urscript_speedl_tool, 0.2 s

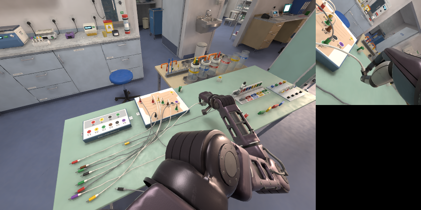R 257 503 476, 11 94 32, -33 -26 91, 1, tips 13 29 105, 13 48 106, 5 38 53, -9 36 47, -18 35 43. Base. Head -56 48. Camera 1482, 0 74 67, 100 0 0

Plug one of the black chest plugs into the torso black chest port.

speedl(in_tool([0.064, 0.126, -0.006, -0.10, 0.62, 0.28]), a=5)
rq_move(255)
set_thumb([0.000, 0.000, 0.000])
set_index([0.000, 0.000, 0.000])
set_middle([0.000, 0.000, 0.000])
set_ring([0.000, 0.000, 0.000])
set_little([0.000, 0.000, 0.000])
set_base([0.000, 0.000, 0.00])
set_head([0.00, 0.00])
